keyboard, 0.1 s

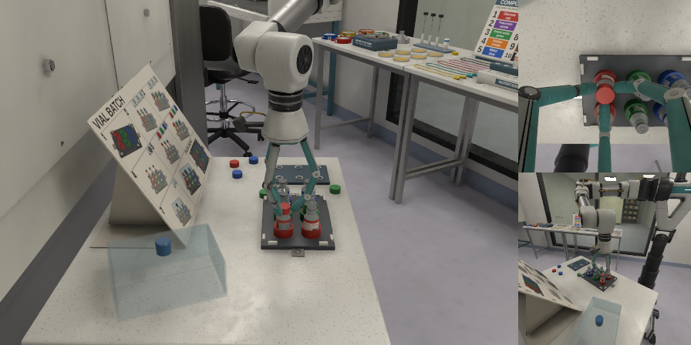R 43 462 778, 0 100 0, 53 1 85, 25, tips 0 -18 199, 16 10 199, -16 9 199. Base. Camera 536, -1 45 90, 100 1 0

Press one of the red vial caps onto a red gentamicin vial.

> d1 r14 w1 z5 thumb 0 -2 0 index 1 0 0 middle -1 0 0
